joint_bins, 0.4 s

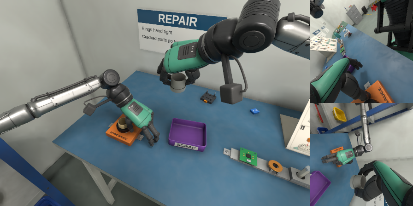R joints 96 50 -73 120 73 -61 -16, 513 -53 253, 55 -10 -83, 20 98 1, 34, tips 15 21 124, 24 71 125, 6 70 125, -10 43 56, -22 42 51. L joints 76 35 -75 83 107 -77 -80, 486 60 41, 6 -4 -100, 51 86 -1, 80, tips 13 -2 125, 24 -96 126, 6 -97 126, -10 -40 66, -21 -39 60. Torso joints 222. Base. Head 1 32. Camera 155 2 480, 76 2 -66, 2 -100 0

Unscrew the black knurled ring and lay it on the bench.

127 128 127 128 127 128 128 51 128 128 128 128 128 128 128 128 128 128 128 128 128 128 128 134 115 125 101 132 123 116 235 130 132 127 128 128 128 128 128 128 128 128 128 128 128 128 129 128 128 128 128 128
